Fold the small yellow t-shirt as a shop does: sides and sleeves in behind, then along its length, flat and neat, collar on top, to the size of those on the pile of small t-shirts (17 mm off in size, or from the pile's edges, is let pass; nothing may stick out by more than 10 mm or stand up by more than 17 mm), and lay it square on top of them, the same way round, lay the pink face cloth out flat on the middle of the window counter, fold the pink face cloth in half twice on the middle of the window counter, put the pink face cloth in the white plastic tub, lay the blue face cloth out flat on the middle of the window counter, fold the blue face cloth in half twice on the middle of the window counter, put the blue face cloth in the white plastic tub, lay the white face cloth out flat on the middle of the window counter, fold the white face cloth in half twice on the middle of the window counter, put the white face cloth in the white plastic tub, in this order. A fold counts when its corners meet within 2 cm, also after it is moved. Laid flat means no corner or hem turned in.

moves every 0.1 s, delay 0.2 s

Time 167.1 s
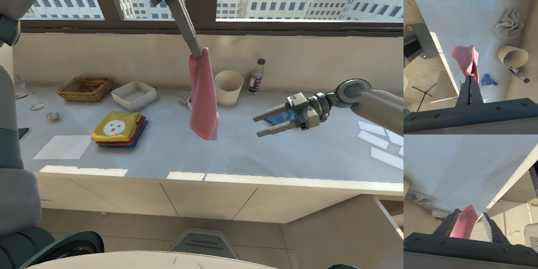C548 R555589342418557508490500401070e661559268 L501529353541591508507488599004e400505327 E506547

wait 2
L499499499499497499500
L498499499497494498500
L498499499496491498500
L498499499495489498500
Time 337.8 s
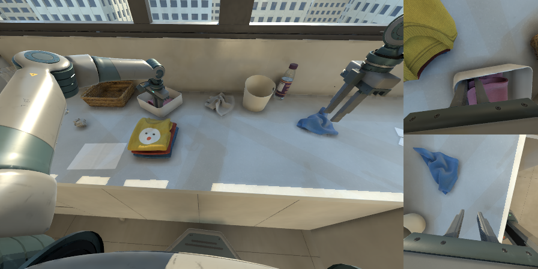C548 R626582347500600500490500401040e659540273 L439626413481597513420477555020e402537338 E506548

hold
hold
L499496499499500499500
L499493498499500498503
L498489498498500497500e501496500
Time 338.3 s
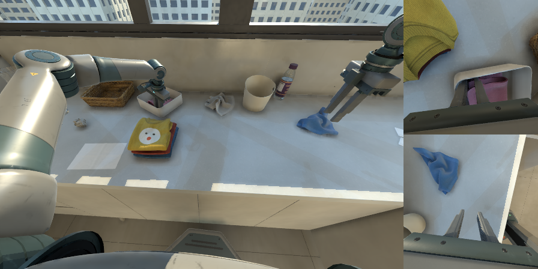C548 R626582347500600500490500401040e659540273 L439626413480597514420475555020e402537338 E506548

L498487498497500496500
L499485499497500495500
L500485499497500494500
L501485500496500494500
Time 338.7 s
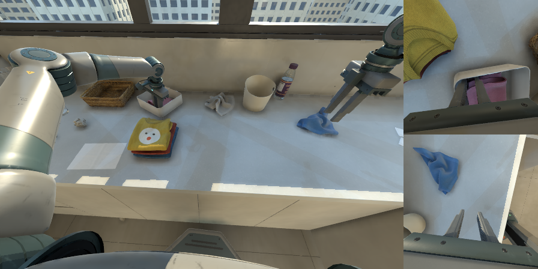C548 R626581347500600500490500401040e659540273 L439623413482598512420479556023e402535337 E506548

L501485501496500494497
L503486502496500494500
L505488503496500494490
R499499499 L508492507496500494500
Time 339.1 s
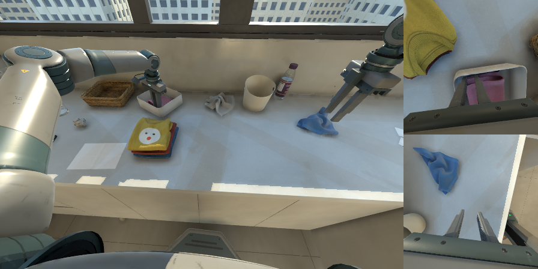C548 R626581347500600500490500401040e659540273 L439618413489599508419487556019e401535337 E506548

L512496510496500494491
L513502510496500495500
L510505508497500496500
L506512503
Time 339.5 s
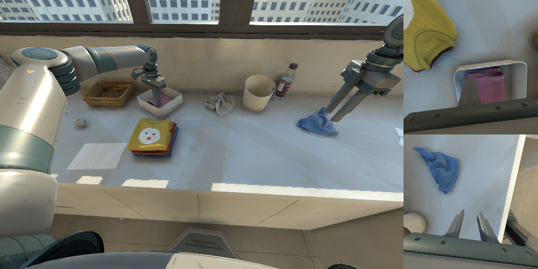C548 R626581347500600500490500401040e659540273 L442615416496600503418495557000e404536339 E506548

L501515500
L499517498
L498516497
L498514497e502507501
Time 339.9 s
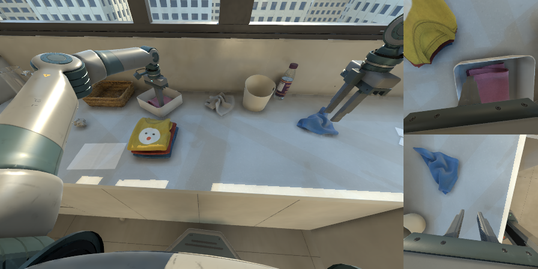C548 R626581347500600500490500401040e658540273 L444619418500600499418500557000e409540340 E506548

L498511497e502503500
Le504503502
hold
L499494499
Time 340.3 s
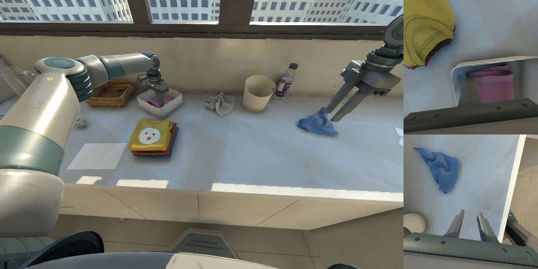C548 R626581347500600500490500401040e659540273 L444624417500600500418500557000e408542341 E506548

L499488499
L498480499
L498475499500500500523
L496471500
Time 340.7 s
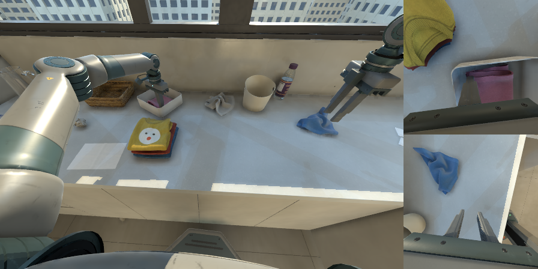C548 R626582347500600500490500401040e659540273 L444623417500600500418500557000e408541340 E506548

L493470501500500500527
L490471503
L487473504500500500515
L486477505
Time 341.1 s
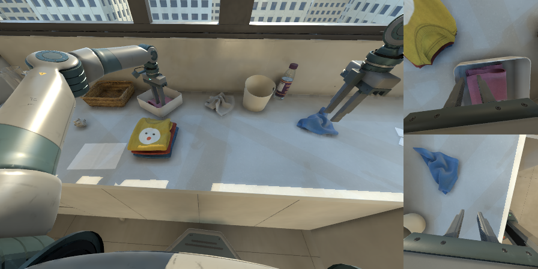C548 R626582347500600500490500401040e659540273 L443614418500600500418500557045e408537340 E506548

L487482504
L490488502
hold
hold
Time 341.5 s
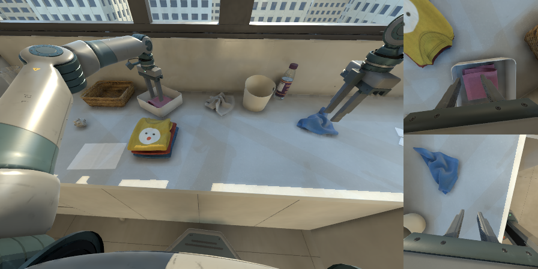C548 R626581347500600500490500401040e659540273 L439606419500600500418500557060e408534340 E506548

L499499499
hold
hold
L500499499500497500500e506500501
L501499499500493500497e507499501
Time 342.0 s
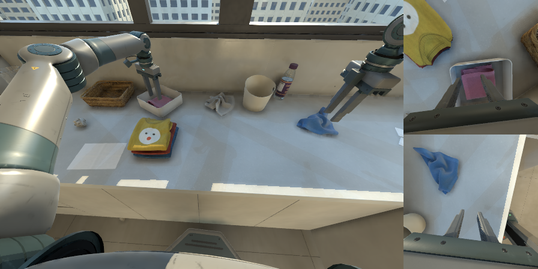C548 R626582347500600500490500401040e659540273 L438605420499600500418500557060e408534339 E506548

L501499499500489500500
L501499499500487500500
L501499499500485500500
L501499499501484500500
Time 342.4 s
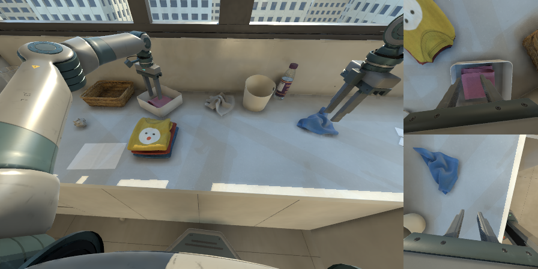C548 R626581347500600500490500401040e659540273 L438605420499600500413500550057e408533340 E506548

L502499499501482500500
L502499499500481500497
L502499499500480499500
L502500499500479499500
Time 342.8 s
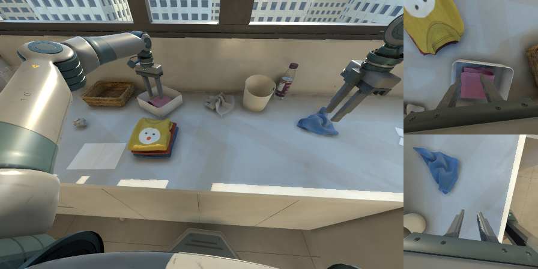C548 R626581347500600500490500401040e659540273 L439605420499600500405499532055e409533340 E506548

L502500499500478500500e508499502
L502499499500477500500
L502498499500477500500
L502498499500476500496
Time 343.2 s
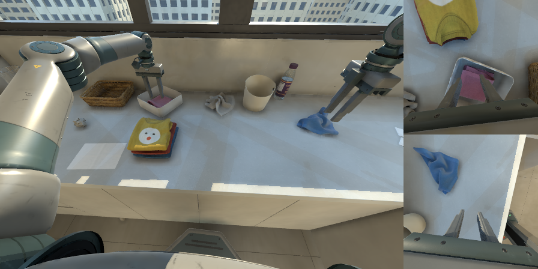C548 R626581347500600500490500401040e659540273 L440605420500600500400500508054e409533340 E506548

L502499499500476500500
L502500499500476500500
L503500499501476499500
L503500499501476498500
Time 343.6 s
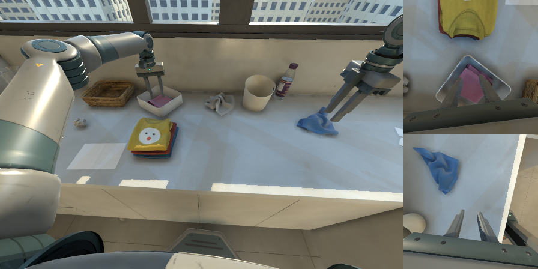C548 R626581347500600500490500401040e659540273 L441605420500600500402500480050e411532340 E506548

L503499498502476498500e499497499
L503500498502477498497
L503500498502477498500
L503501498502478497500
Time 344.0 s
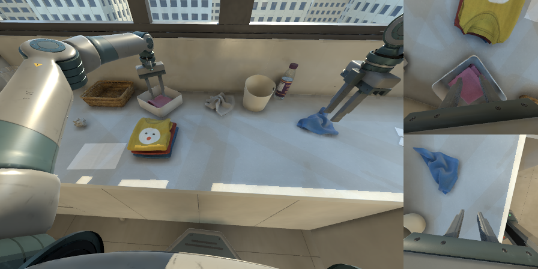C548 R626581347500600500490500401040e659540273 L442605420501600501412502453050e410532340 E506548

L503502498502479497500
L502503498502480498500
L501503498501481498500
L500504498501483498497
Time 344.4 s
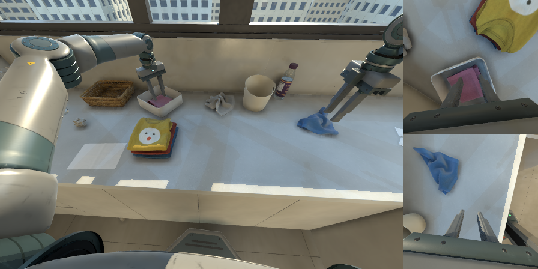C548 R626581347500600500490500401040e659540273 L443606420503600504427505432047e408530339 E506548

L500509498501487498497
L500515498501491499497e500507501
L499525498501496499497e501512503
L499530498500498500497e503516503
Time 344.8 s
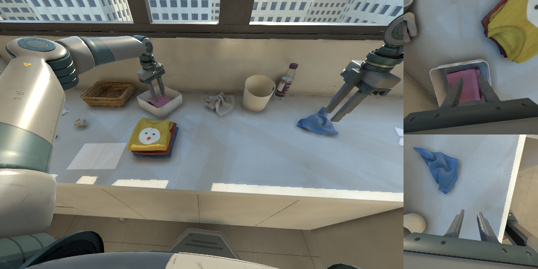C548 R626581347500600500490500401040e659540273 L444608420504600506441508420047e405531338 E506548

L499524498500500500497e504514504
hold
L499503499
hold
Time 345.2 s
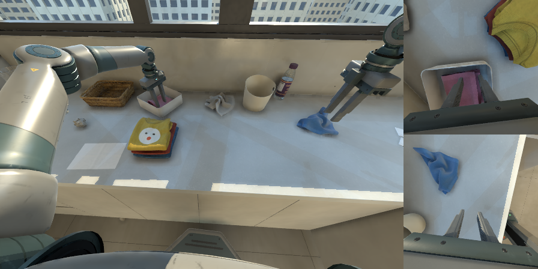C548 R626581347500600500490500401040e659540273 L443617420504600506443508418044e405535338 E506548

hold
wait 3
L500503498
L500508498
L499513497
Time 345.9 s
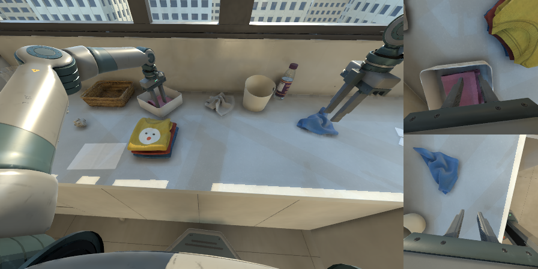C548 R626582347500600500490500401040e659540273 L443618420504600506443508418044e405535339 E506548

L499515497
L499515497501500499500
L500513497501500499497
L499509497
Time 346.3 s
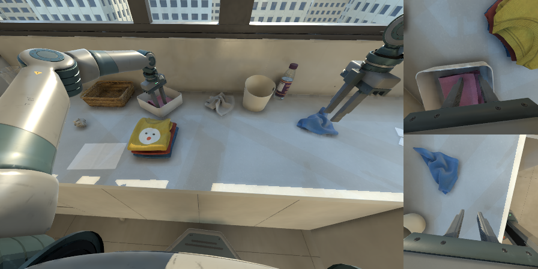C548 R626582347500600500490500401040e659540273 L443621420504600506443508418044e405537339 E506548

L499504497501500499497
hold
L498500498502500499496
L498500498502500499500
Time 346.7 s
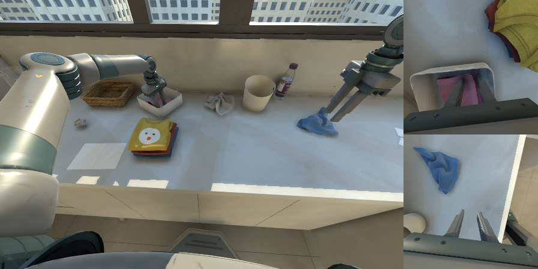C548 R626582347500600500490500401040e659540273 L444625419505600508443509418038e403539339 E506548

L498500497502500499496
L498500497502500499500
L498500497502500498497
hold
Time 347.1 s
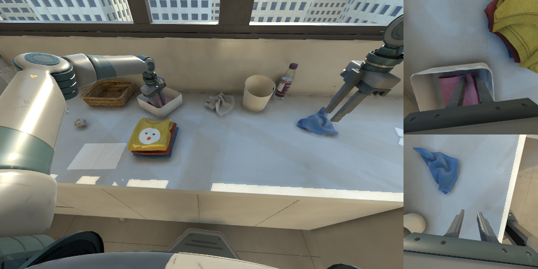C548 R626582347500600500490500401040e659540273 L443625419506599510443512419031e401538338 E506548

hold
hold
L500501499499500500506
L500501500499500501500
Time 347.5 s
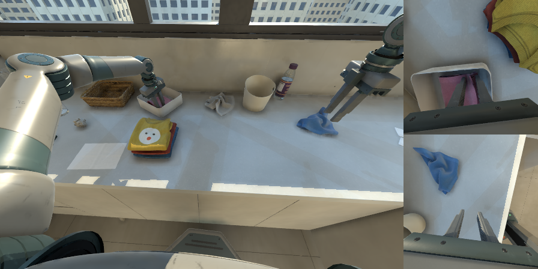C548 R626582347500600500490500401040e659540273 L443625418508599512443514419028e399538337 E506548

L502501502498500502510
L502500503498500502500
L503500504498500502504
L503500504498500501500
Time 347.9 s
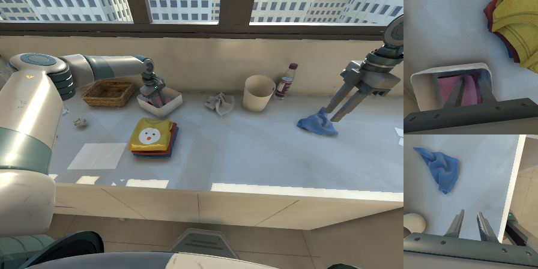C548 R626581347500600500490500401040e659540273 L443625419507599511443513419038e400539337 E506548

L503500504498500501504
L503500504
L503499504499500501497
L502495503
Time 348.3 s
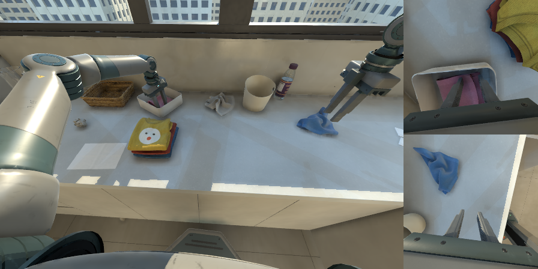C548 R626582347500600500490500401040e659540273 L444625420506600508443510418046e404539339 E506548

L501490501500500500497
L500486500
L499485498502500499490e498493499
L497487497503500498500e493490496
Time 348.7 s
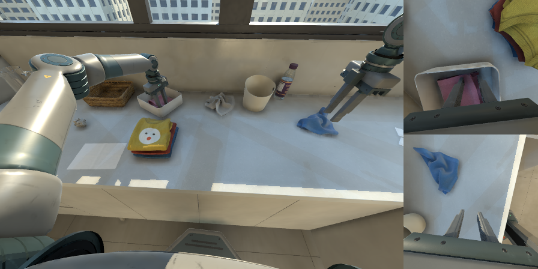C548 R626582347500600500490500401040e659540273 L445624422505600507443508418040e407540340 E506548

L496491495504500497495e486492493
L495494493504500497500
L495496492504500497500
hold
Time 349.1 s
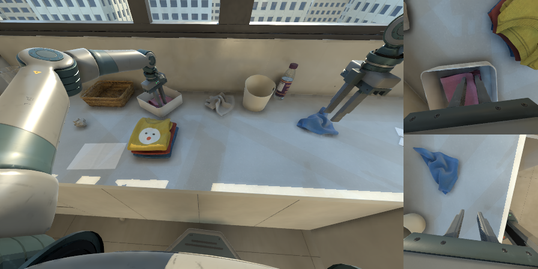C548 R626581347500600500490500401040e659540273 L445620421506599510443512419025e404536338 E506548

L498499496
hold
hold
L499503499
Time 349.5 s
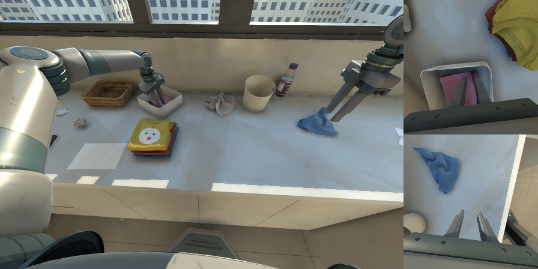C548 R626581347500600500490500401040e659540273 L444619419509599513444516419025e399535336 E506548

L499506498501500499500
L499510498
L499512498
L499512498501500499500
